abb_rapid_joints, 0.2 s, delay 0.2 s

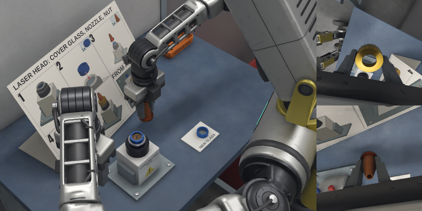R joints 98 28 -108 97 -85 75 -98, 447 -98 69, 0 0 -100, -25 -97 0, 27. L joints 112 57 -94 112 107 -99 142, 391 238 231, 0 0 -100, 100 -6 0, 55. Torso joints 419. Base. Camera 2 673 1039, 32 -61 -73, -89 -46 0
T_ROB_R: MoveAbsJ [97.7,28.2,-108.5,96.8,-84.8,74.7,-98.4], vmax, fine, tool0;
T_ROB_R: g_MoveTo 26.8;
T_ROB_L: MoveAbsJ [112.0,57.2,-93.6,112.0,106.7,-99.3,142.4], vmax, fine, tool0;
T_ROB_L: g_MoveTo 54.7;
Set_torso [418.7];
Set_base [0.0,0.0,0.0];

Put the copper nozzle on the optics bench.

T_ROB_R: MoveAbsJ [94.4,26.7,-112.0,95.2,-88.0,69.7,-97.8], vmax, fine, tool0;
T_ROB_R: g_MoveTo 16.7;
T_ROB_L: MoveAbsJ [112.2,57.2,-93.5,111.9,106.9,-99.4,142.3], vmax, fine, tool0;
T_ROB_L: g_MoveTo 42.6;
Set_torso [417.8];
